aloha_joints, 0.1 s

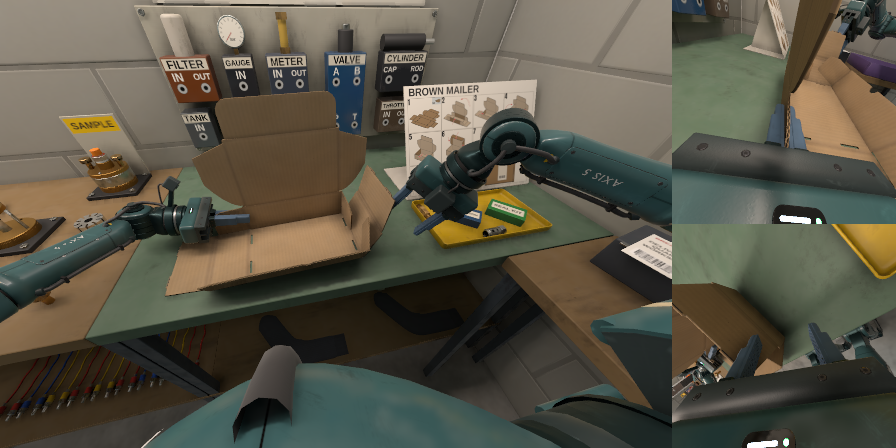R joints 74 74 -64 124 -86 73 -93, 419 -232 95, 30 38 -88, -53 -70 -48, 66. L joints 67 42 -79 68 -18 60 -98, 557 107 45, 5 -99 -16, -100 -5 -1, 2. Torso joints 281. Base. Head -13 42. Camera 110 -18 395, 72 -16 -67, -22 -98 0
[1.161, 0.736, -1.386, 1.191, -0.320, 1.050, -1.714, 0.02, 1.298, 1.290, -1.116, 2.169, -1.504, 1.269, -1.629, 0.60, 0.281, 0.000, 0.000, 0.000, -0.219, 0.740]

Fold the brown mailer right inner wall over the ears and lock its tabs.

[1.156, 0.735, -1.385, 1.190, -0.321, 1.045, -1.724, 0.00, 1.368, 1.177, -1.163, 2.333, -1.722, 1.364, -1.028, 0.96, 0.283, 0.000, 0.000, 0.000, -0.220, 0.740]
